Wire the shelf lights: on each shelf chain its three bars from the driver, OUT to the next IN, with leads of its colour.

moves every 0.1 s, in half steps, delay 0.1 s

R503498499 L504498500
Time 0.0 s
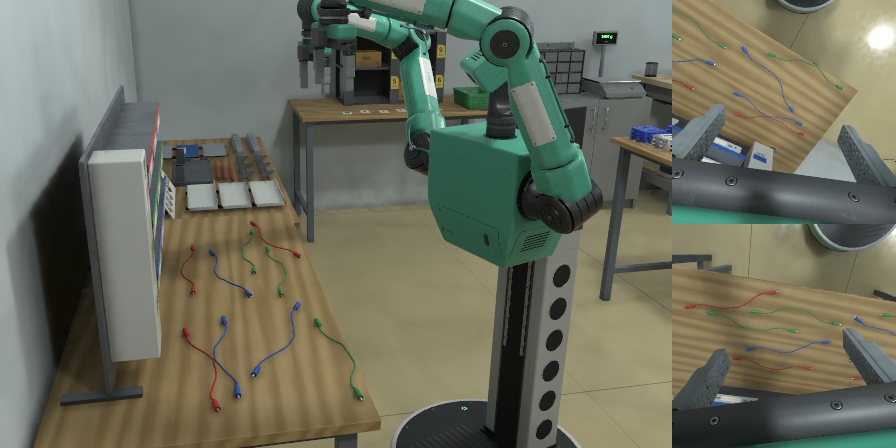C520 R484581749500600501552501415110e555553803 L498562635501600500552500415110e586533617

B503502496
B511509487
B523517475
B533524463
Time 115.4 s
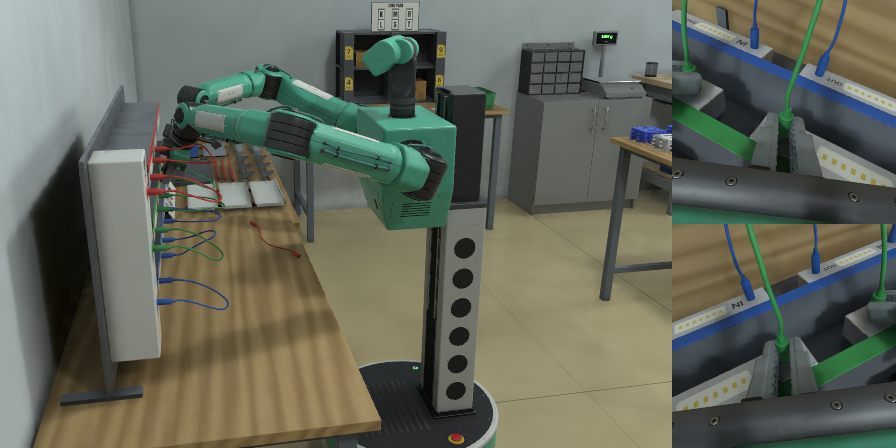C520 R377636742468585458520463409017e443589844 L383638715455585526519538409013e476587635

R502498501 L503498499
R505496503 L506496501
R514492504 L513492500
R523486508 L525486498
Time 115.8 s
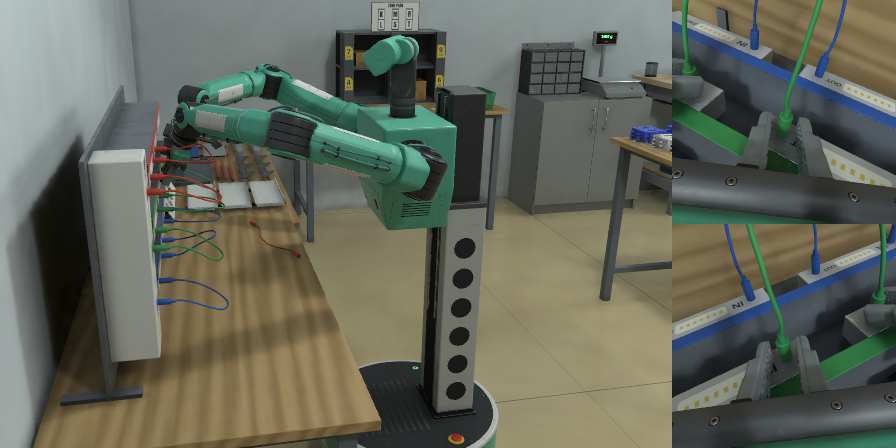C520 R378636743468585458520462409024e443589845 L384638715455585526519538409024e476587635

R530480516 L535480496500498500500
R537478526502504501500 L546478497498492499500
R547482542504512502500 L562480500496482498500
R557494557506518501500 L578492503495472497500
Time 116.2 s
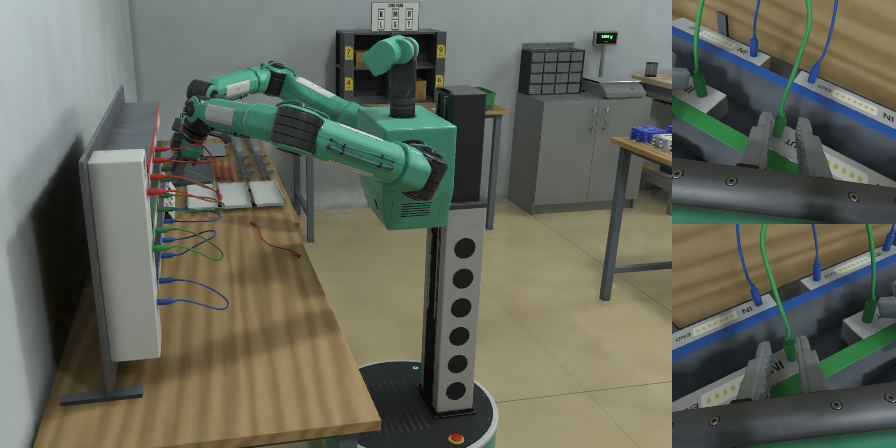C520 R384632747466585459518463409024e446587850 L392634715454586523523537410024e479584633

R564508576508524502500e541482554 L590506506493464497500e526446510
R562524584510530502500 L596522511493456497500e519444526
R560540589511532501500 L596538516492452494500e506452540
R555552590510532498500 L594550521493450492500e493462554
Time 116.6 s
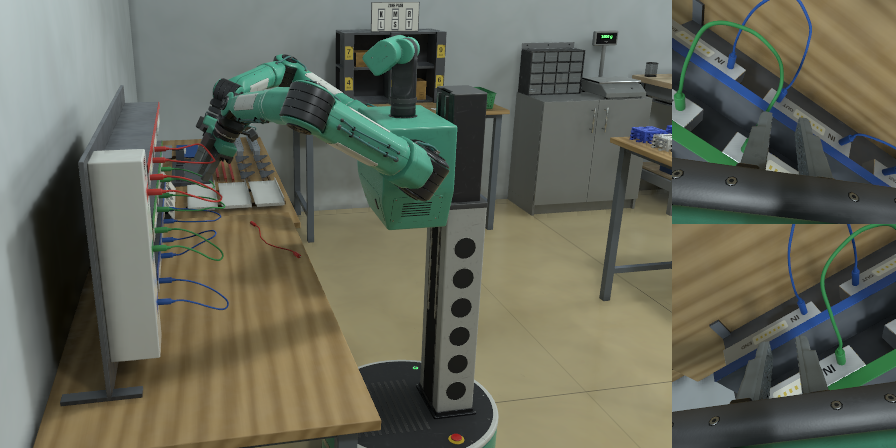C520 R399637766457587474497470405024e458583865 L414639717452588501553530421024e486569637

R549558589511532496500 L588556523493450492500e483470565
R549564589512534497500 L589562526493450490500e474478574
R549562584512532499500 L588562530495450491500e469488581
R547566584511534496500 L587566531495448491500e464498587
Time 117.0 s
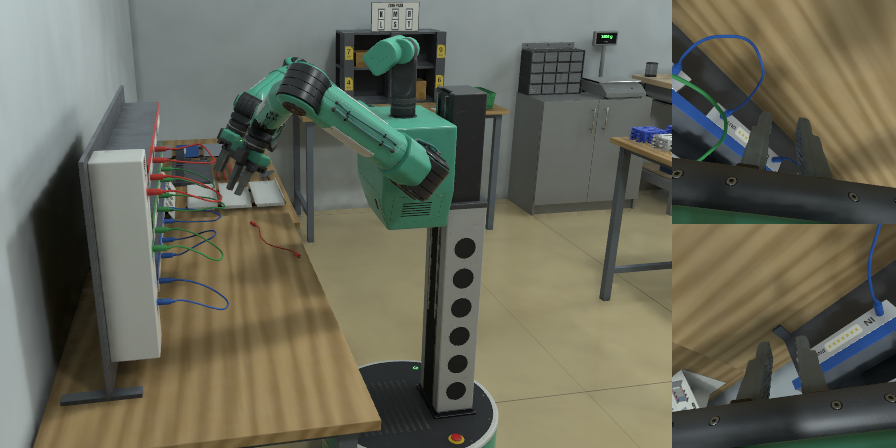C520 R410651786455589492473478406024e465588876 L433652722461590480581522445024e481564653

R542568581509534495500 L583568536496448489500e461510590
R540570576509532495500e513546530 L580572541497450488500e458520591
R539572573510532493500e509558528 L576572544499450488500
R536572570510534493500e508560526 L572572549499450488500
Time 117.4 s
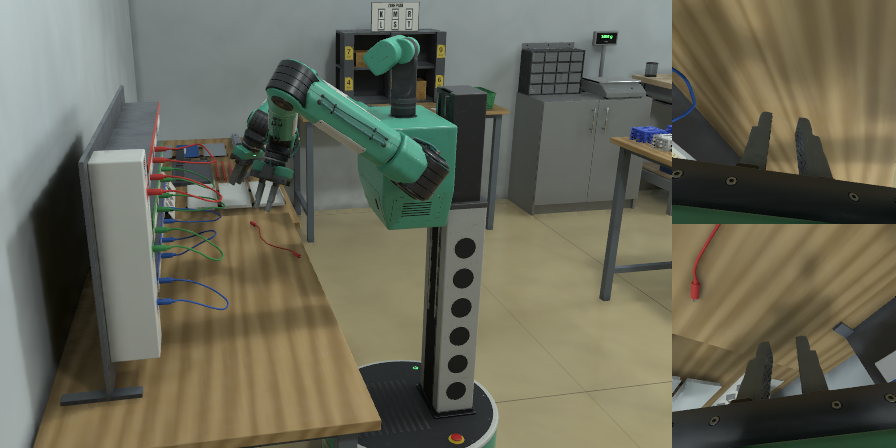C520 R418665801458590507452484414024e468594882 L449665730477591466596515475024e475565668

R533572566510534493500e509558524 L568574553499448488500
R530574564510532493500 L561576559501448489500
R526576563508532493500e509546518 L552578564502450490500
R520572558505532494500e510550516 L544574562505454489500
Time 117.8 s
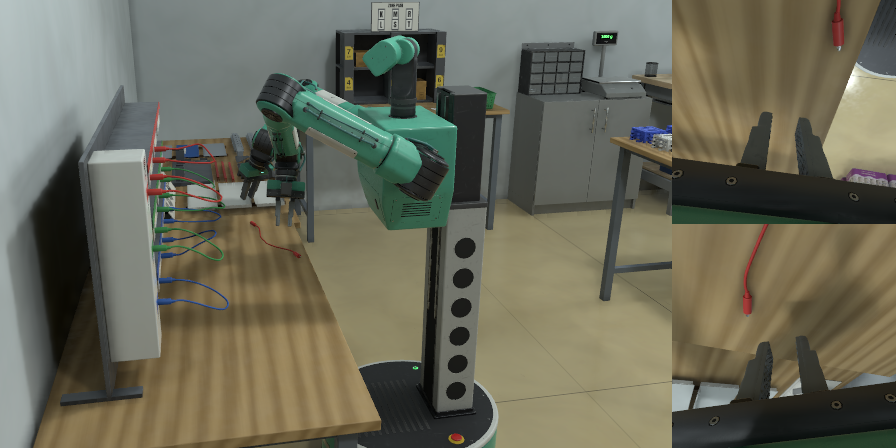C520 R424682816467592523431493428024e471607887 L462682743499592460599507513024e467576686

R514566551505528494500 L535566558504458491500e467584538
R508552539505522494500 L522554548503466493500e469586519
R505534527504516495500 L514538533504476495500e482560511
R502518514 L508520517503486499500e493530510
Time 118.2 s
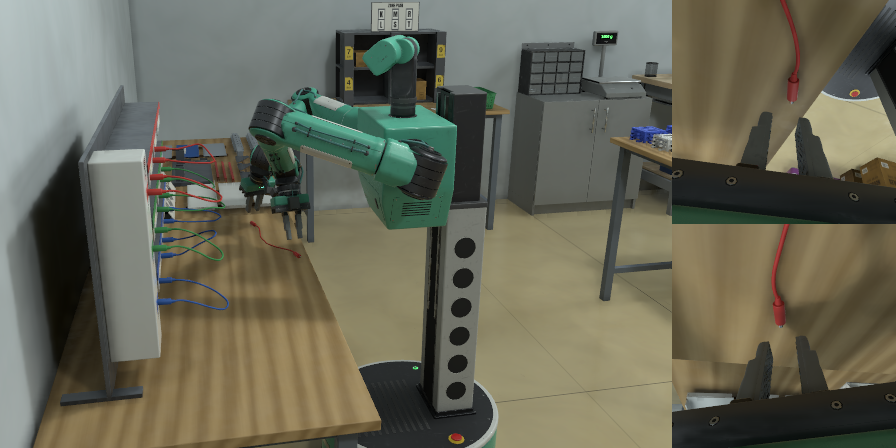C520 R427696827477592532418499443024e472615890 L469696755516592464591500541024e460593696

R504506506500502500500
hold
L503498499
hold
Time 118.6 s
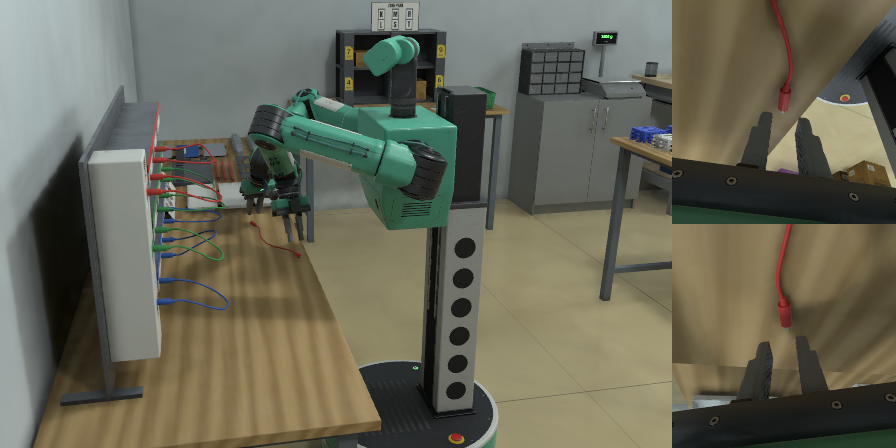C520 R427698828478592532417500445024e473616890 L469697756518592465589500545024e459596697

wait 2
R501496498 L502496496
hold
R502496496
hold
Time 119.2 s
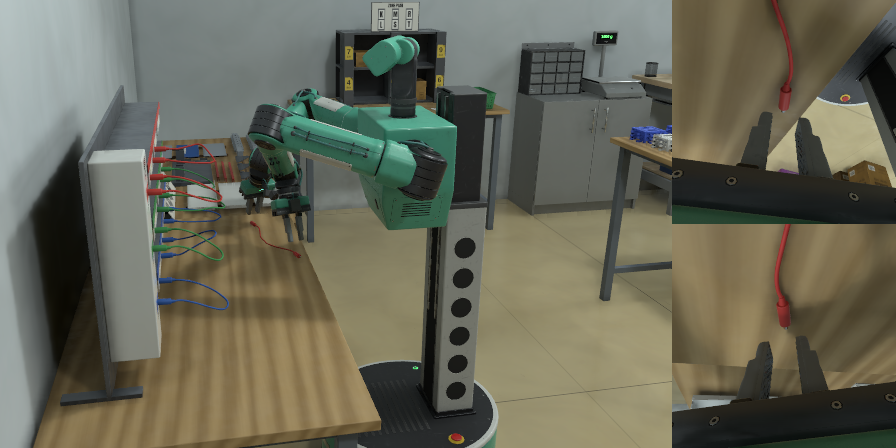C520 R427698828478592532417500445024e472616890 L469697756517592465589500545024e459596697

R501498498
L503500499
R502506496502504501500 L504508495500496500500
R503516493502506501500 L503520493498494499500e490534493
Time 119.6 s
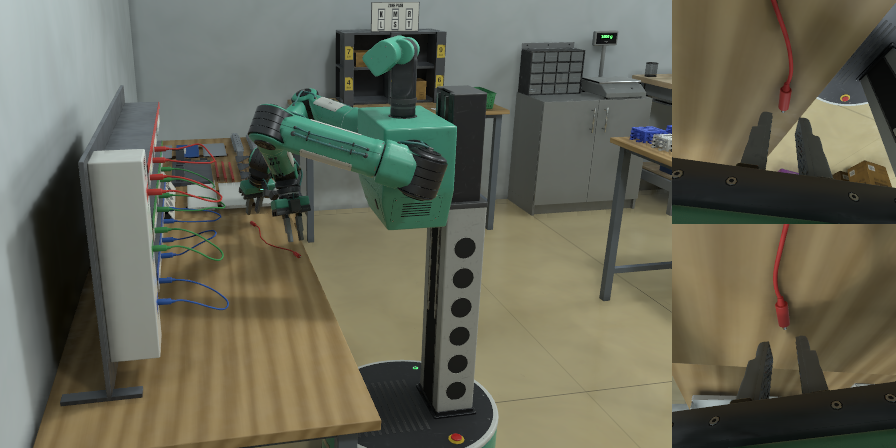C520 R426698828478592533416499445024e472616890 L469698756518592465589500545024e459596697

R505528489502506501500e476514485 L504534491499492497500e485554484
R503536488502508501500e476526485 L505542489499490497500e488550488
R504534491e482526487 L504538491e492542494
R504526495 L503528497499498502500e493538492
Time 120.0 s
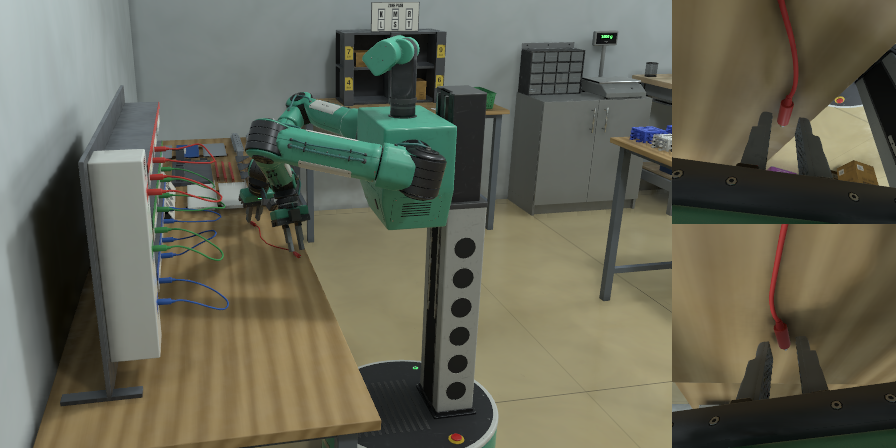C520 R427705826480591535413500450024e468619887 L470706754521591465586499551024e457605694

R503516499 L503516499e494532493
R503508499 L503508499e496526494
Le497518492
hold
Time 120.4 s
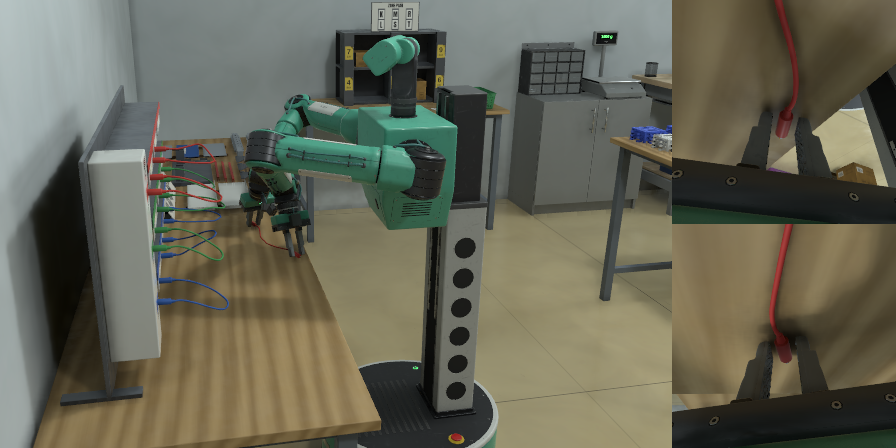C520 R427708826479591535413500450024e466621886 L470708754521591465586500551023e456611693

hold
R503502499501500498477 L503504499500500500476
hold
hold
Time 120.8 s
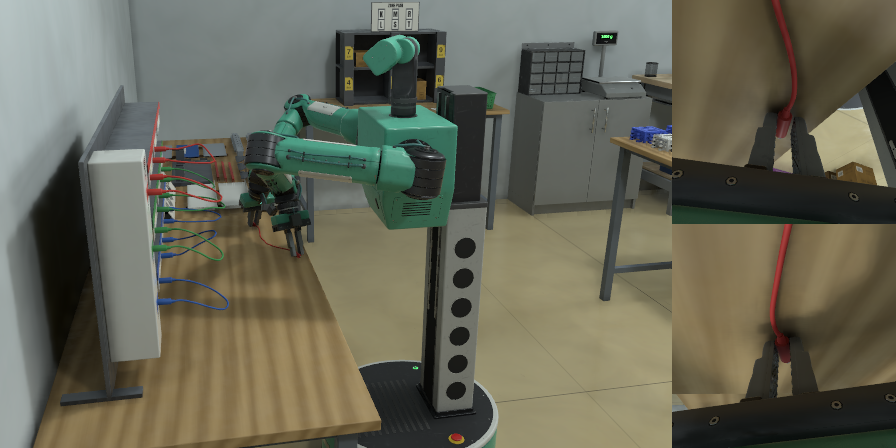C520 R427708826479591536413500450012e466620886 L470708754521591465586499551012e455612692

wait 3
R503498499 L501500498
R503492499500500500500 L500494496
R498476495499498502500 L495478491499506502500
R494458489499492502500 L491458487499512502500
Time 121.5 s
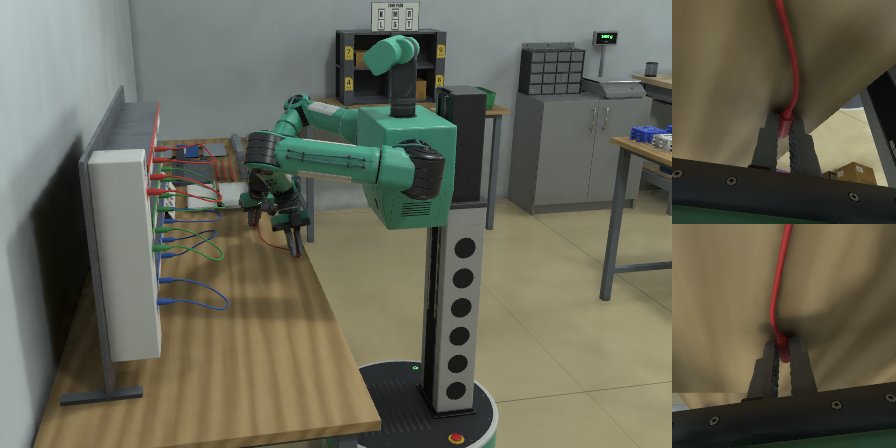C520 R427707826479591535414500450011e466620886 L470708754521591465586500551011e455612692

R486440478498486504500 L479440475498522504500
R478426468497480507500 L466428460497534505500
R471418458497474507500 L453418450497542507500
R467414452495468506500 L446414446498546510500
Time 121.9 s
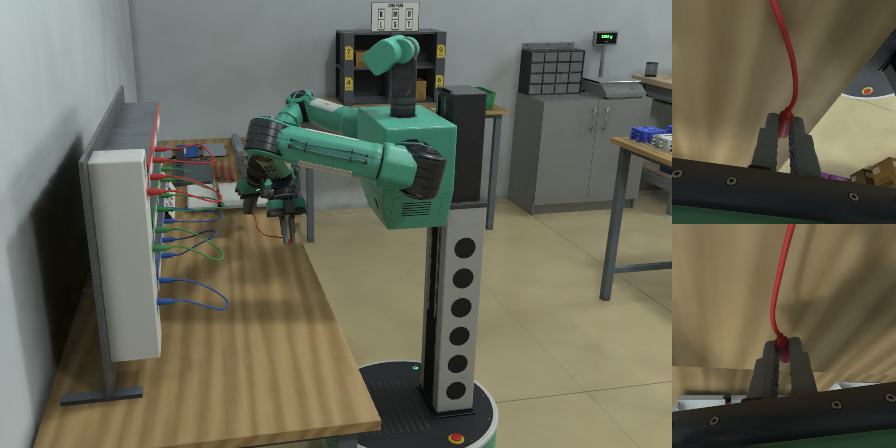C520 R422693820472591530421496439011e467617886 L463694748510591461595503532011e457602687

R465414446495468506500 L441414442497548512500
R464412444492468507500e492466488 L438412443497550512500
R464412439492468507500e491464487 L436412444499550511500
R465412438493466506500e488468483 L434412447499548511500e536444426
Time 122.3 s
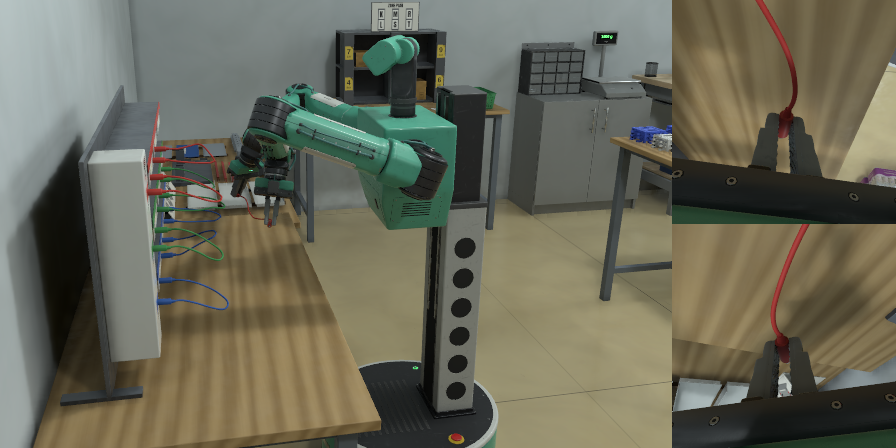C520 R414674809461590517438489422011e466610885 L450675735488591460599511495011e462587675

R467414434491466505500e485470480 L433414449501548512500e539452425
R465416433491468505500e484468477 L433414454502550510500e540464417
R466416431491468505500 L433414454502550510500e543476416
R466412427489468504500 L431414455504550511500e543484416
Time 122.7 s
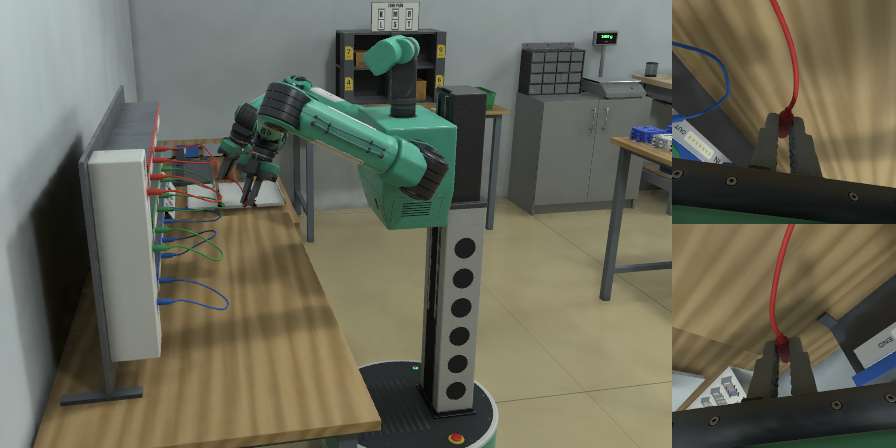C520 R406656794455589501461481410011e463603880 L434656725468590470589519459011e471576657

R466414425489468504500 L431416459507550510500e542496418
R465414422490466502500 L430414461507550510500
R464414420490466502500 L429414463507550510500
R464418421490468502500 L430418465506550507500
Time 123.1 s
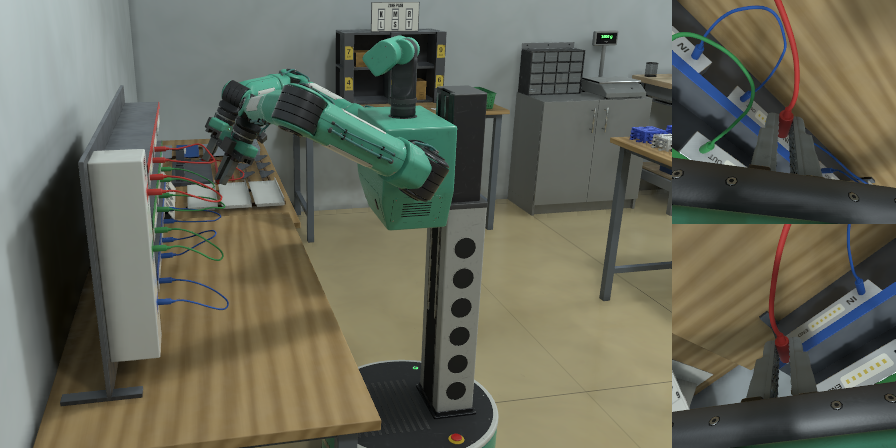C520 R398636778456588483485474405011e458596873 L418638716454588490566527430011e481575639

R463420423489468499500 L430418470506550505500
R463420423489468499500e467476443 L431420473508548506500
R464426430491472500500 L437428475508544506500
R470438442493476501500 L448442480506536505500
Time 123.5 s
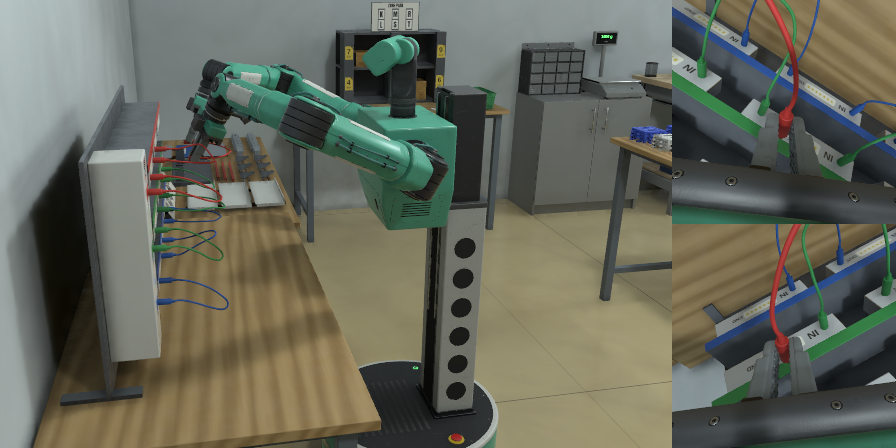C520 R389619761462586466508466406011e451591862 L402620710451586514536534413011e485579628

R477458459494484499500 L464458488505526504500
R485474475496490500500 L476472495504518502500
R496486489 L489486499
R501494498
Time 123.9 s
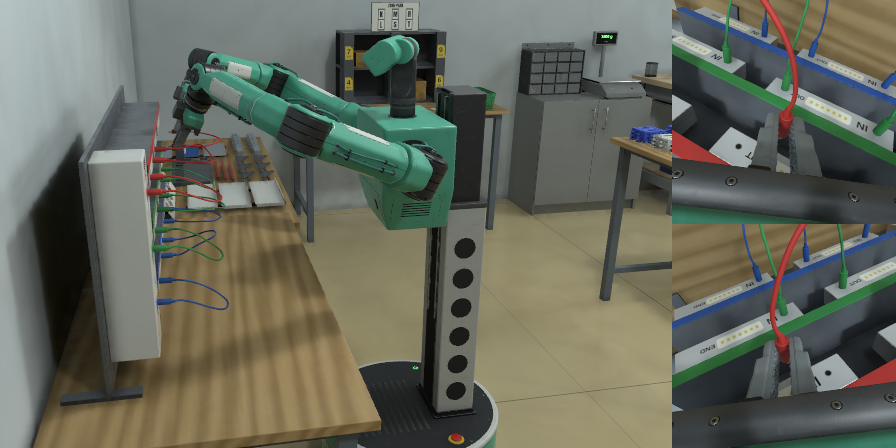C520 R384611753467585459518463409011e447589853 L394612707454585526519538409011e484583627

L504498500
hold
hold
hold
R504500502
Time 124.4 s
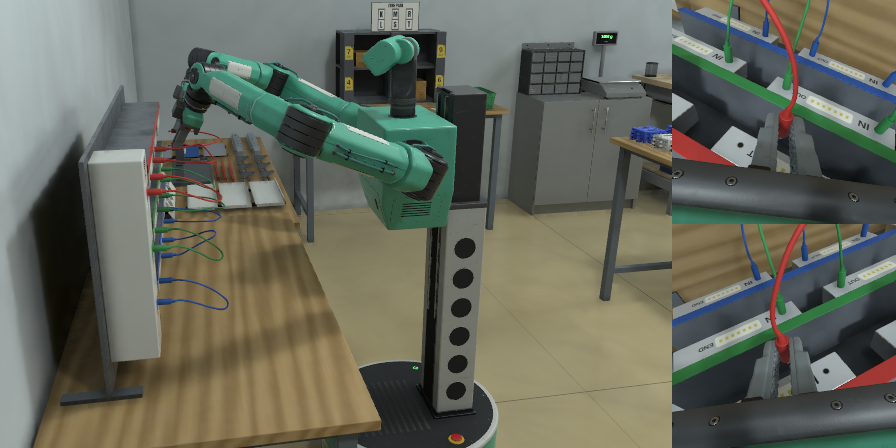C520 R384611753466585459518463409011e447588853 L394612707453585525519538409011e484583627

hold
hold
hold
R502494492 L498494508
R499490482500498500500 L492490516
